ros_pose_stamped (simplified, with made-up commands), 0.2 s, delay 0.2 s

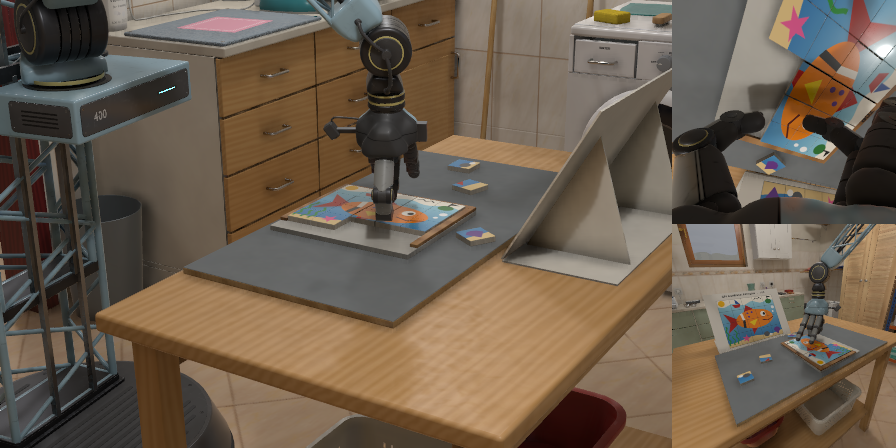R 697 24 59, -3 9 -100, -30 95 9, 47, tips 0 -36 158, 30 123 159, 0 34 161, -30 125 157. Camera 1407 -1544 667, -43 83 -35, 89 45 -3
pose: {position: {x: 0.6973, y: 0.0241, z: 0.0586}, orientation: {x: 0.151, y: -0.987, z: -0.046, w: 0.008}}
gripper: {position: 0.0466}
thumb: {thumb_x: 0.0000, thumb_y: -0.0359, thumb_z: 0.1582}
index: {index_x: 0.0303, index_y: 0.1231, index_z: 0.1585}
middle: {middle_x: 0.0000, middle_y: 0.0339, middle_z: 0.1607}
ring: {ring_x: -0.0303, ring_y: 0.1250, ring_z: 0.1568}

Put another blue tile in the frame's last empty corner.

pose: {position: {x: 0.7999, y: 0.0440, z: 0.0549}, orientation: {x: 0.352, y: -0.935, z: -0.048, w: 0.018}}
gripper: {position: 0.0469}
thumb: {thumb_x: 0.0000, thumb_y: -0.0363, thumb_z: 0.1583}
index: {index_x: 0.0303, index_y: 0.1246, index_z: 0.1570}
middle: {middle_x: 0.0000, middle_y: 0.0338, middle_z: 0.1606}
ring: {ring_x: -0.0303, ring_y: 0.1242, ring_z: 0.1574}
